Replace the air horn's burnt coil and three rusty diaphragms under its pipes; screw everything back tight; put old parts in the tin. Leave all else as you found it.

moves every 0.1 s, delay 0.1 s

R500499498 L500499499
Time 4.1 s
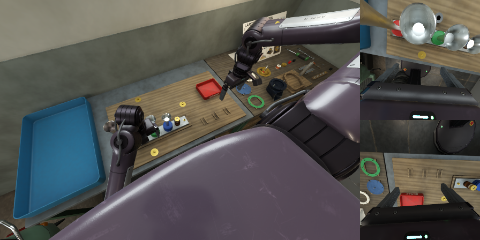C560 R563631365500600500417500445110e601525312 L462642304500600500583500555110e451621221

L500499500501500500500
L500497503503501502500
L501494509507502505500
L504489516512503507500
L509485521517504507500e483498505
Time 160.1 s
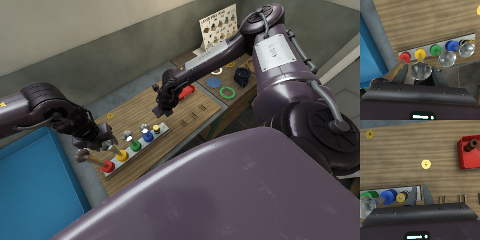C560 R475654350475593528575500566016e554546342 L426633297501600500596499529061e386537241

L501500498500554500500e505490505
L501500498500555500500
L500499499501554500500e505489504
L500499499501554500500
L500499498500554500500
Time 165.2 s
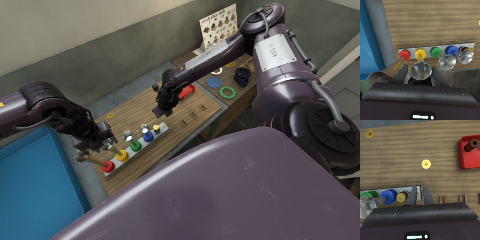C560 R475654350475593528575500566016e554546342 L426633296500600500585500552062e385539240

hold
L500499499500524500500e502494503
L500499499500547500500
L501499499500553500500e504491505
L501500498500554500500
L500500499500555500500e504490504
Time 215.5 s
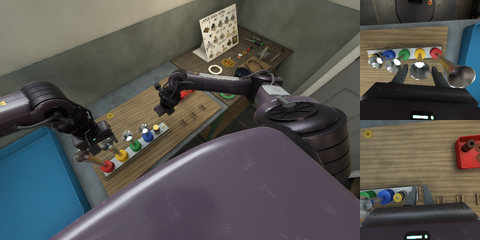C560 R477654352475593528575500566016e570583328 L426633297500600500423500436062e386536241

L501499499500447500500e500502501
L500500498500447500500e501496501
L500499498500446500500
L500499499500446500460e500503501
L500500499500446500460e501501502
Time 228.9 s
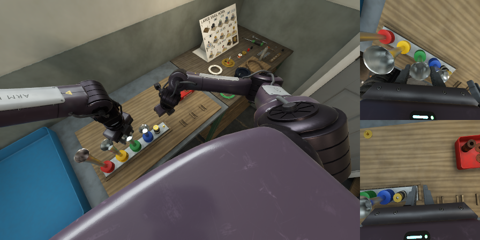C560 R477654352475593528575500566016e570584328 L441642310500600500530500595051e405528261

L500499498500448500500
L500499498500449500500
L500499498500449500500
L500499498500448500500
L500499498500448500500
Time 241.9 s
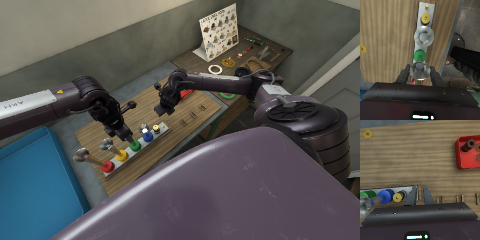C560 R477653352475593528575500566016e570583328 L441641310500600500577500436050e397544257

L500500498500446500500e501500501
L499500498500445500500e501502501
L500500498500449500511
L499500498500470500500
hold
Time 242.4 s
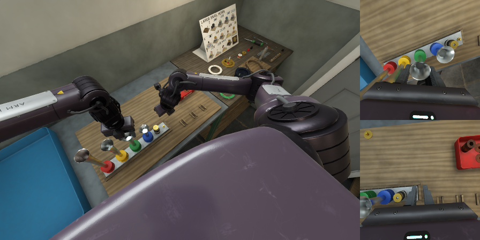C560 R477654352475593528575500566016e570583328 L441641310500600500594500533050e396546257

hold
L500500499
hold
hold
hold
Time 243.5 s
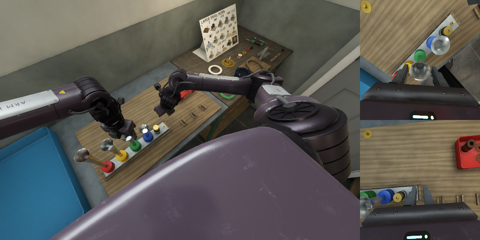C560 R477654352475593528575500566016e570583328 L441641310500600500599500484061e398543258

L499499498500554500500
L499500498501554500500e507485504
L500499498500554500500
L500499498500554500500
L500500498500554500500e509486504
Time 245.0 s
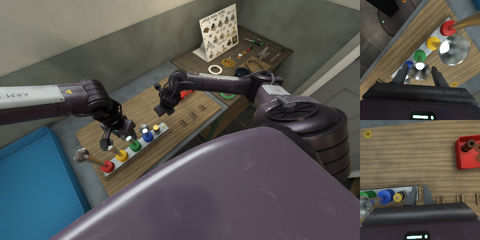C560 R477654352475593528575500566016e570583328 L441641310500600499403500525061e406525262

L499499498500554500460e499502500
L499500498500550499460
L500500498500531499500e502499501
L500499499500505500500
L500499498500477500460
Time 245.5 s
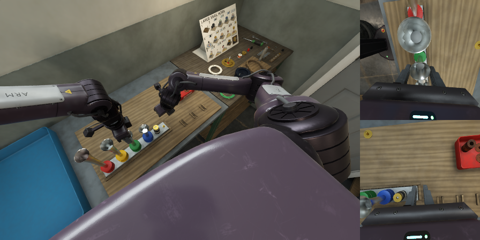C560 R477654352475593528575500566016e570583328 L441641310500600500449500586049e407525262

L500499498500456500490
L500499499500447500490
L500499499500445500490
L500499499500445500500
L500499499500446500500e494514498
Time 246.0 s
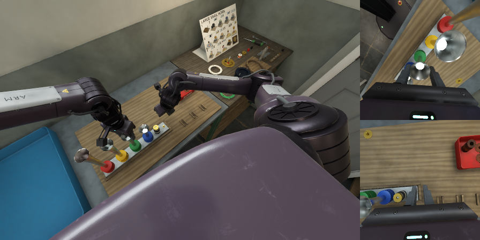C560 R477654352475593528575500566016e570583328 L441641310500600499401500516049e402532260

L500499499500446500500
L499499499500446500500e497511499
L499499499500446501500
L499500499500445501500e497512499
L499500499500445500500
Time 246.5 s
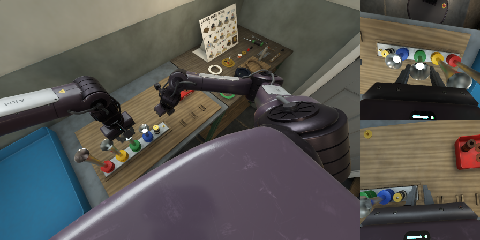C560 R477654352475593528575500566016e570583328 L441641310501600500428500430049e398539259

L499500498500446500500
L499500498500446500500e499507499
L499500498500446500500e503498502
L499500498500446500500e503499502
L499500498500446500500e501500501
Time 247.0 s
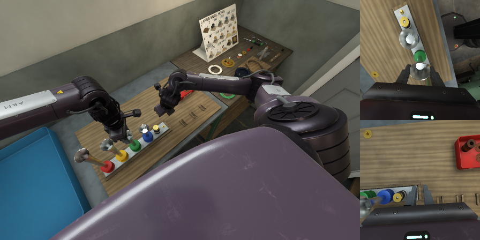C560 R477654352475593528575500566016e569583328 L441641310501600500525500403049e397543257

L499500498499446500500e502501502
L499500498499446500500e502502502
L499500498500445500500e501501501
L499500498500445500500e501502501
L500500498500446500500e500500501
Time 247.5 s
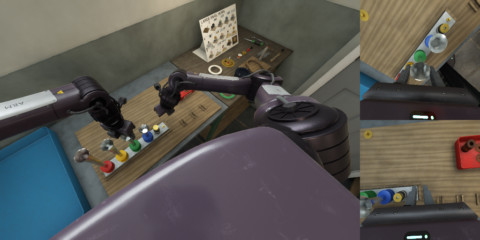C560 R477654352475593528575500566016e569583328 L441641310500600501599500483049e397544257

L500499498500450500500
L500495498500469500500
L500492498
L500493498500499500500
hold
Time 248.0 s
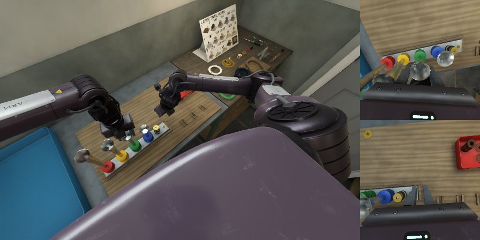C560 R477654352475593528575500566016e570583328 L441640310500600501591500541049e396545257

hold
hold
L498491501
L496485504
L490487509
L486493513e505494504
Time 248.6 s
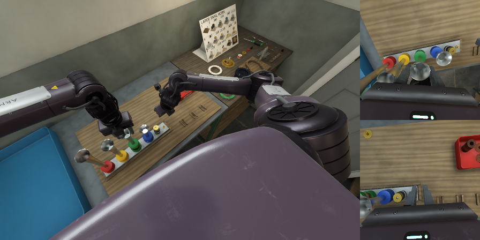C560 R477654352475593528575500566016e570583328 L440636311500600501591500541049e396543257

L487496512e505494504
L491498508
L496498504
L498499500
hold
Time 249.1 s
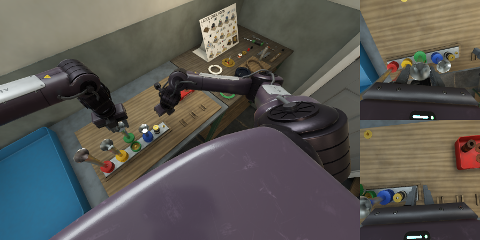C560 R477653352475593528575500566016e570583328 L435633317500600500591500541049e398540257

hold
hold
L505501501498497504500e514496513
L509503502495494509500e529491525
L511504503495494510500e535491527
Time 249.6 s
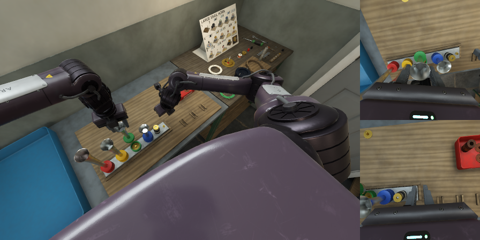C560 R477653352475593528575500566016e570583329 L435634318497600499590503543049e400539260

L510504503496495509500e533492522
L506502502497497507500e526497516
L503501500498498504500e518502511
L501501498499498502500
hold
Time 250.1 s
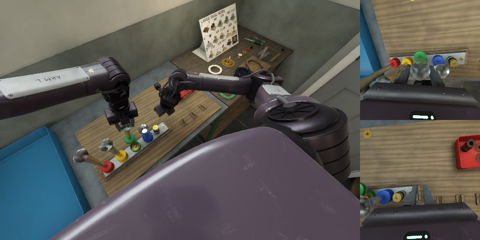C560 R477654351475593528575500566016e569583328 L439636319483598490585519549049e414536270

L500500498500500501500
hold
hold
hold
hold
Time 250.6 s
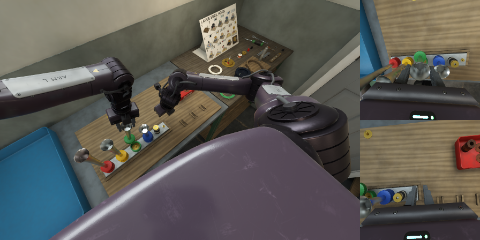C560 R477654352475593528575500566016e569583328 L439637319482598490584521550049e416537271

hold
hold
L505500493
L510501487499500500500e503497501
L511501484e504493501
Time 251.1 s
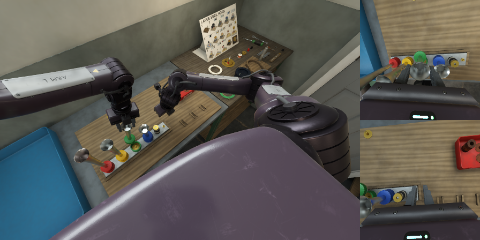C560 R477654352475593528575500566016e570583328 L440637319482598490584521550049e415537271

L511501485e502494500
L508503489
L504504493
L501503496
L500500498500500499500
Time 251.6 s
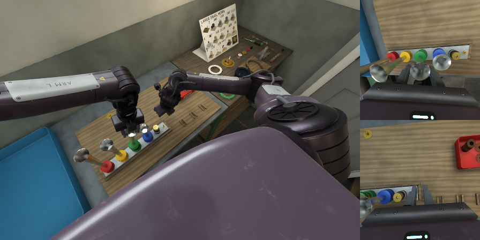C560 R477654352475593528575500566016e569583328 L445638313482598489584521549049e416535271

hold
hold
L500500498
L500501498500500501500e500506501
L501501499
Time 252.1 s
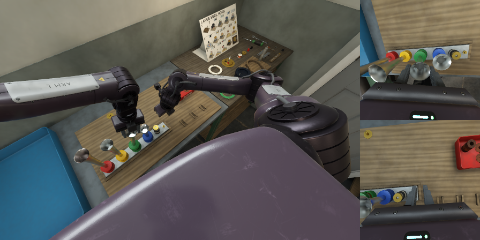C560 R477654352475593528575500566016e569583328 L445639313483598489584521549049e416536271

L503500500
L503500500
L503500500
hold
L501500499
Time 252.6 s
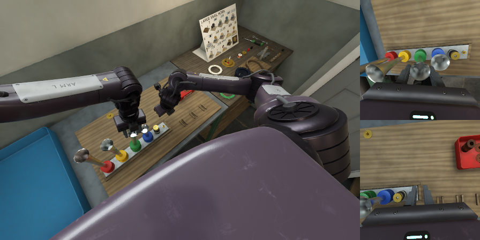C560 R477654352475593528575500566016e569583328 L447640313482598489584521549049e417537271

L501501499
L500502498501500499500
L499501497501499497500
L497500496502499496500
L496500495503500495500
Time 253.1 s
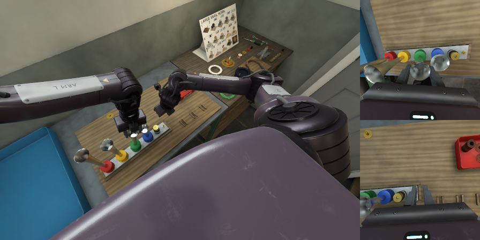C560 R477654352475593528575500566016e569583328 L446641313482598490584520550049e416538271

L495500495503500494500
L494500495503500494500
L493500494503500493500
L492500493503500493500
L492500493504500494500
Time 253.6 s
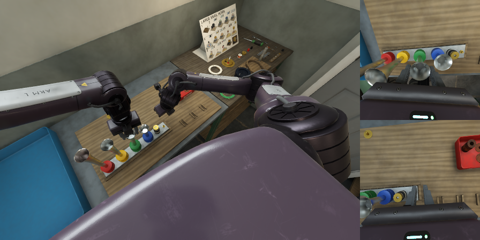C560 R477654352475593528575500566016e570583328 L443641312492600495586509551049e406538265

L494501494503500496500
L498499497502500497500
hold
hold
hold
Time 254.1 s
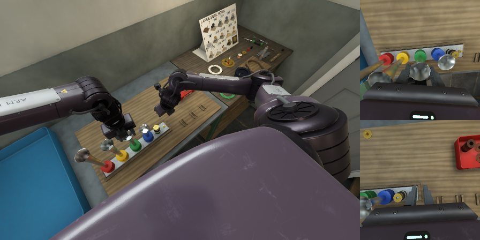C560 R477654352475593528575500566016e570583328 L441641310499600500586501551049e399538259

L499499497
L500500498500504499500
L500500498500522499500
L500500498500541499500e507488504
L500500497500550499500
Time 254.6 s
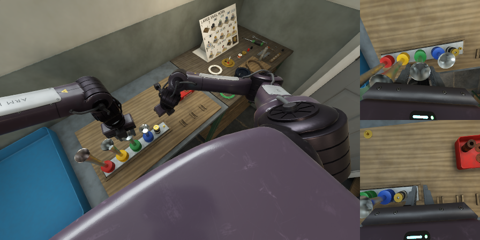C560 R477654351475593528575500566016e569583328 L441641310499600500593501538049e400538259

L500500497500552499500
L500500497500552499500e509486504
L500500497500552499500
L499500497499552500500
L499499497499552500500
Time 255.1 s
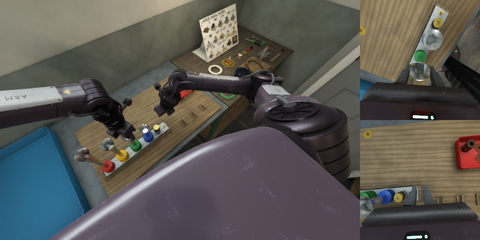C560 R477654352475593528575500566016e569583328 L441641310500600501588501453049e404529261

L499499497499551500500e506494503
L499499497499551500500e503500502
L499499497500552500500
L499499498500552500500e502501502
L499499498500551500500e501503502
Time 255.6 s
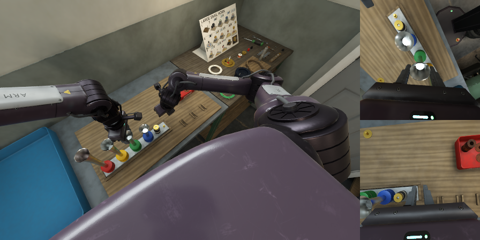C560 R477654351475593528575500566016e569583328 L441641310501600501499501400049e406525261

L499499498500551500500e503502503
L499499498500552500500e502502502
L499499498500552500500e501503502
L499499498500551500500e501503502
L499499498500551500500e501503502
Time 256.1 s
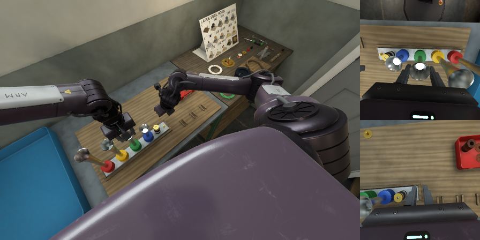C560 R477654352475593528575500566016e569583328 L441641310501600500415501447049e406526261

L499499498500552500500e503500502
L499499498500552500500e502501502
L500499498501551500500e502501502
L500499498501551500500e502501502
L500499498500552500500e500503501
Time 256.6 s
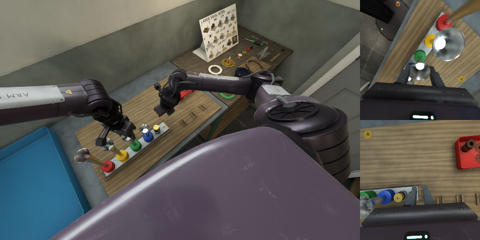C560 R477654352475593528575500566016e569583328 L441642310500600499409500541049e406526262

L500499498500552500500
L500499498500552500500e501500501
L500499498500552500500e500502501
L500499498500551499500e501501501
L500499498500551499500
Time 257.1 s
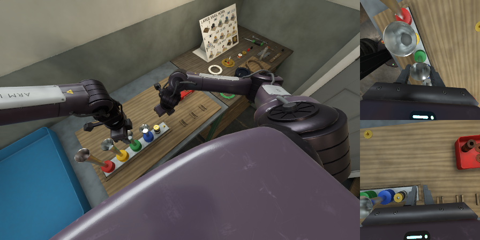C560 R477654352475593528575500566016e570583328 L441642310499600500485500599049e407526262

L500499498500552499500
L500500498500548500513
L500499498500528500500
hold
hold
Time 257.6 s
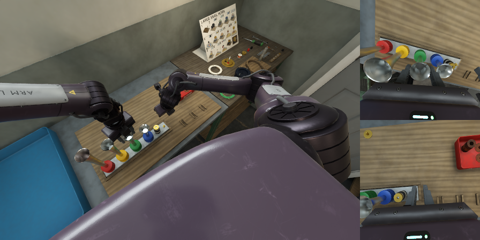C560 R477654352475593528575500566016e569583328 L441642310500600500564500577052e411521263

hold
hold
hold
hold
L500500498501477500500
L500500498501454500500
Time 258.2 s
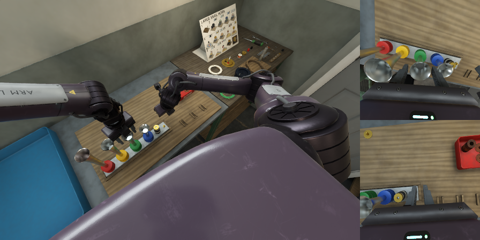C560 R477654352475593528575500566016e569583328 L441642310500600499564501577062e411521263

L499500498500447500500
L499499499500447500500
L499499499500446500500
L500499498500446500500
L500500498500447500500
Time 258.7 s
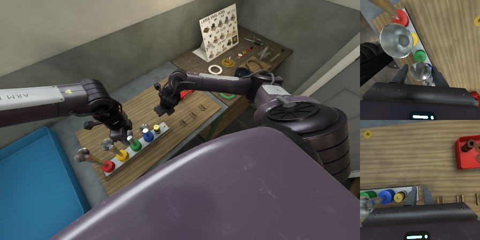C560 R477654352475593528575500566016e570583328 L441642310500600500473500596062e404529261

L500500498500447500500
L500500498500446500500
L500499499500446500500e495513498
L500499499500447500500
L500499499500447501500
